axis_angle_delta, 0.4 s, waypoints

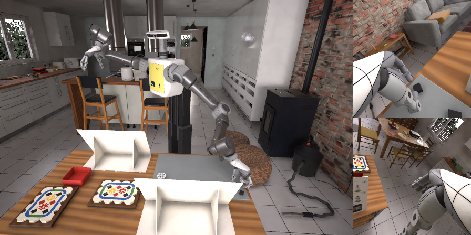R 549 -119 1444, 0 0 -100, 100 0 0, 104, tips 9 -10 133, 25 112 135, 7 113 135, -11 113 131. L 142 863 900, 14 10 -98, 44 -90 -3, 12, tips 16 -31 123, 18 -71 123, 7 -47 80, -11 -44 71. Base. Camera 893 1291 1609, -56 -74 -37, -80 60 1

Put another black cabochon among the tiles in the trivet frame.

right position: 0.0 0.0 0.0; rotation: -0.07 0.99 -0.12 0.1
left position: -0.9 0.8 -0.9; rotation: 0.18 0.15 0.97 2.1; gripper: 1.2; thumb: 0.0 0.1 0.0; index: 0.0 0.0 0.1; middle: 0.0 0.0 0.0; ring: 0.0 0.0 0.0
base: 0.0 0.0 0.0
